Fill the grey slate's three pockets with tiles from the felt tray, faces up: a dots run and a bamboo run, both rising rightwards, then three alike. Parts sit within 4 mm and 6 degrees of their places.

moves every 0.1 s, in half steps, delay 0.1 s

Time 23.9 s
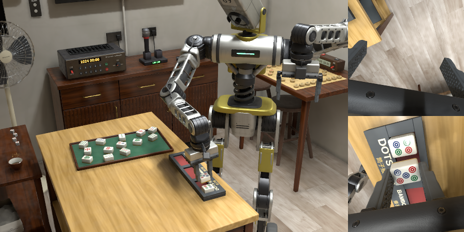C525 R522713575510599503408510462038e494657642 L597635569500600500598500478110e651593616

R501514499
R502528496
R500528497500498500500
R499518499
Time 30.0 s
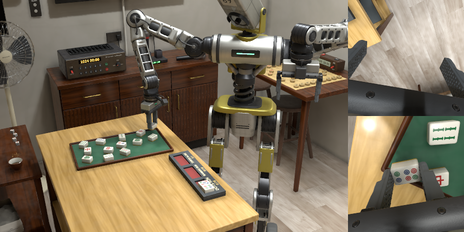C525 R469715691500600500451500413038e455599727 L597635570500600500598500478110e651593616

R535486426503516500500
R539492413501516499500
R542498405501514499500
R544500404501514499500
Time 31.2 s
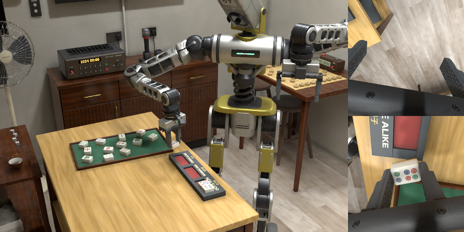C525 R495712633505600505424506435038e453656691 L597635570500600500598500478110e651593616

R542500405500514500500
R544500404501516499500
R545500405500516497500
R544500406499514499500
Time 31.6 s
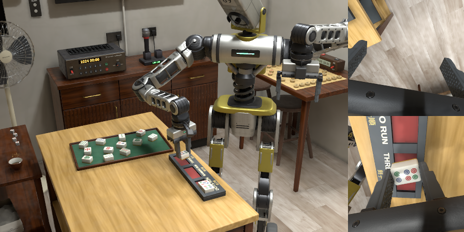C525 R505712612506600505417508444038e464663671 L597635570500600500598500478110e651593616

R542500405499514499500
R541500409499516499500
R538504418499516499500
R529508437499514499500
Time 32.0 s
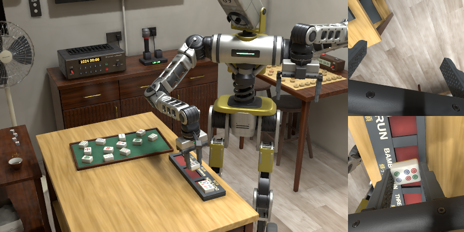C525 R514712591508600505412510454038e479662654 L597635569500600500598500478110e651593616

R518512458499510499500
R508508479499506499500
hold
hold
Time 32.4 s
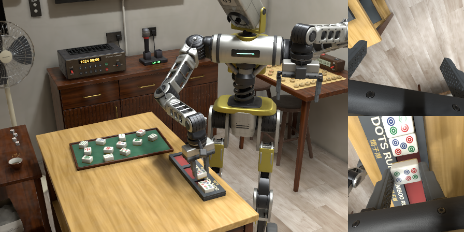C525 R519714582510599504408511461038e488661646 L597635569500600500598500478110e651593616

R499502501
hold
hold
R500514497
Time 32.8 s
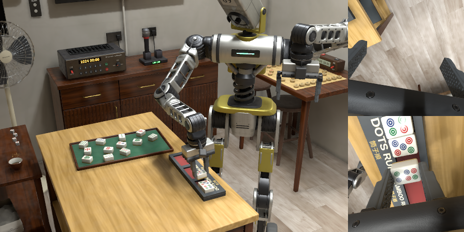C525 R519714581510599504408511461038e488661647 L597635569500600500598500478110e651593616

R502528496
R502526496
R500516497
R497510497
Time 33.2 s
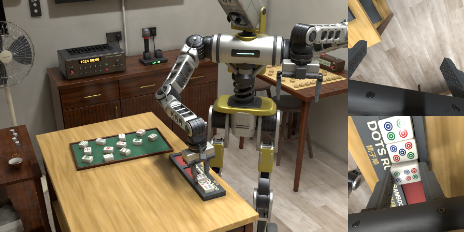C525 R519718581510599504408511461038e489662646 L597635569500600500598500478110e651593616

R494506497499500501500
R499508499495500510500
R501510501492500518510
R501508501494500514500
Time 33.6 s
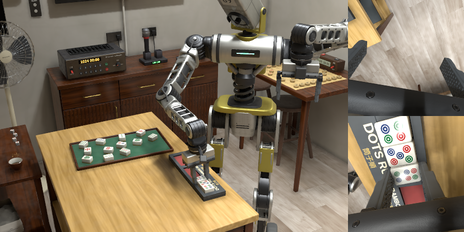C525 R519720580507600503408507461038e490662646 L597635570500600500598500478110e651593616

hold
hold
R500496500500500500500
R500482500
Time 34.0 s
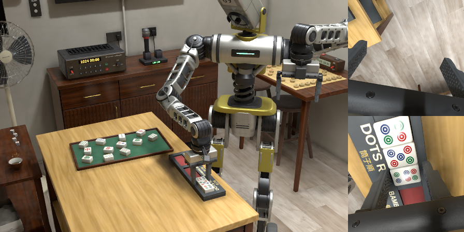C525 R519721581501600500408500461048e490663647 L597635569500600500598500478110e651593616

R497468503500498500500
R487470515500490500500
R472480529500480500500
R455488548500472500500
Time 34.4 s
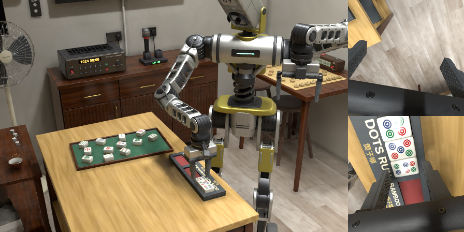C525 R518716582500600500409500458048e487661647 L597635569500600500598500478110e651593616

R443492565500468500500
R434498576500468500500e427506569
R430500580501470499500
R426500581503470500500
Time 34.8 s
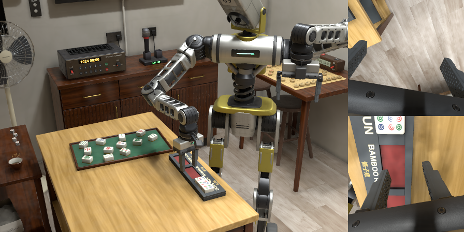C525 R506714595500600499421500438048e472662659 L597635570500600500598500478110e651593616

R427500580503468500500
R427502580500468500500
R427502580500468500500
R427500583501468499500
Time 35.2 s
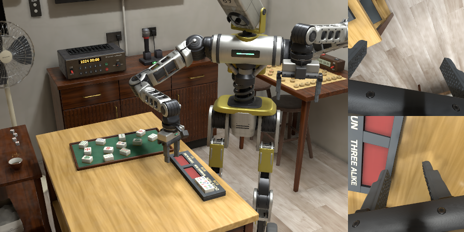C525 R490714613500600499438500421048e458657678 L597635569500600500598500478110e651593616

R427500583501470499500
R427500580501470501500
R427500580501468501500
R428500582501468499500
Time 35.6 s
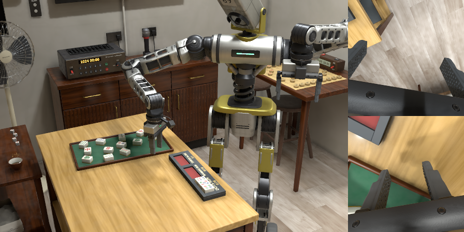C525 R474714631500600500459500409048e449647698 L597635570500600500598500478110e651593616

R428500582501470499500
R428500582500470500500
R427500580500468500500
R426500581500468500500
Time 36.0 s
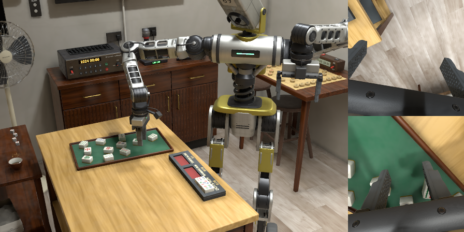C525 R458714650500600500482500402048e446630715 L597635570500600500598500478110e651593616

R427502580500468500500
R431502576500468500500
R439502569500470500500
R452506554503472500500
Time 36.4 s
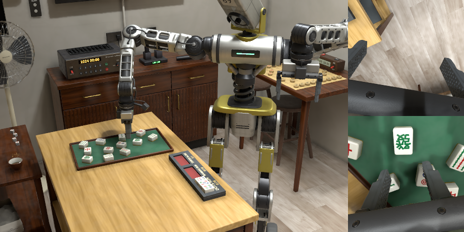C525 R442714667500600499506499400048e449615724 L597635570500600500598500478110e651593616

R468508536503476500500
R484506518500486500500
hold
hold
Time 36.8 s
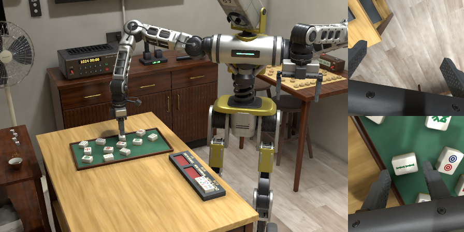C525 R434715676500600500523500403048e451611726 L597635569500600500598500478110e651593616

hold
R501518501
R501534501
R499534501
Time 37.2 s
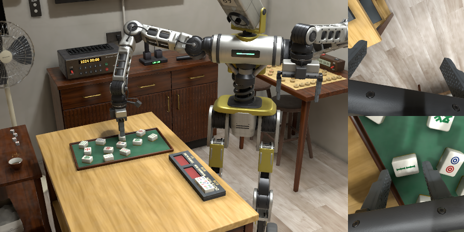C525 R434718676500600500523500403048e450612726 L597635570500600500598500478110e651593616

R500524500
R500512500
R500504500
hold
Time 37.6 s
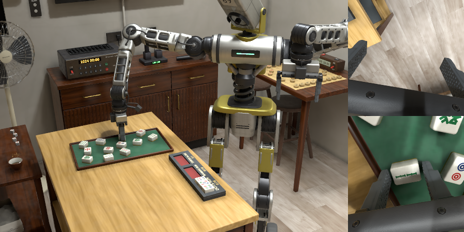C525 R434722676500600500523500403048e449615724 L597635570500600500598500478110e651593616

R500500500500500500481
hold
hold
hold
R500496500
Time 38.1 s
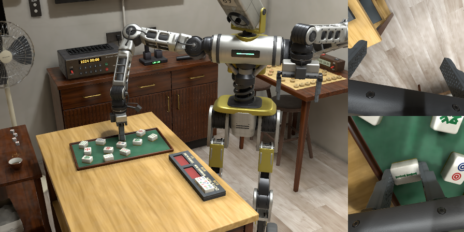C525 R434722676500600500523500403038e449615724 L597635570500600500598500478110e651593616

R500478500
R503458497500502500500
R515456486501514501500
R528466471503524500500
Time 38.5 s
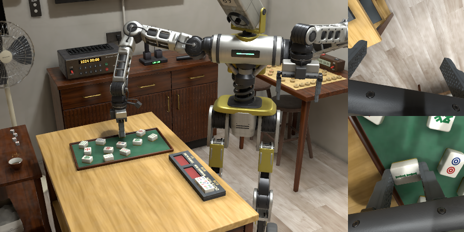C525 R435716675500600500521500402038e450612725 L597635570500600500598500478110e651593616

R544478453503530500500
R558486436503534500500
R570492428503534500500
R574498424501534499500
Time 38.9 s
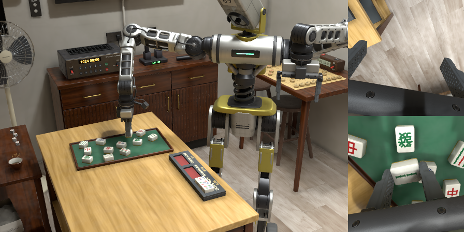C525 R445712664500600502497502400038e449615723 L597635570500600500598500478110e651593616

R576500420501534499500
R576500420503534500500
R576500420503536500500e499582432
R576500420501536499500e508578424
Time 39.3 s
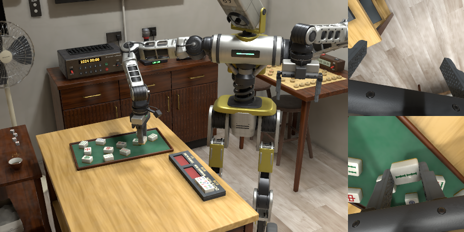C525 R462712647501600504471504404038e446633713 L597635570500600500598500478110e651593616

R576500420501534499500
R576502423501534499500
R576500420500534500500
R577500421501534499500
